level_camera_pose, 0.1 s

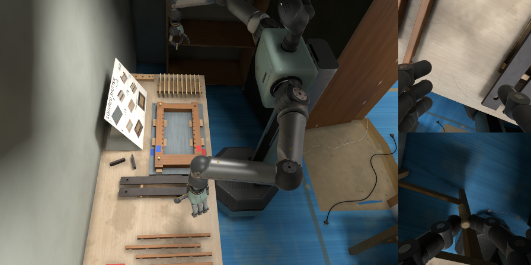R -44 1182 1585, 7 100 4, 87 -8 48, 4, tips 0 -11 145, 23 78 145, 0 10 146, -23 78 145. L 80 1152 471, 0 100 1, -42 0 91, 72, tips 0 46 145, 23 -44 147, 0 -44 146, -23 -44 147. Base. Camera 1289, 7 81 59, 100 -9 0
R489795646507600504587492548004t500500500i500500500m500500500r500500500 L520788368500600501458500591072t500500500i500500500m500500500r500500500 B500500500

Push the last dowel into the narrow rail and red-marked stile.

R490795643507600504587492548000t500512495m500482492 Li500499500r500499500
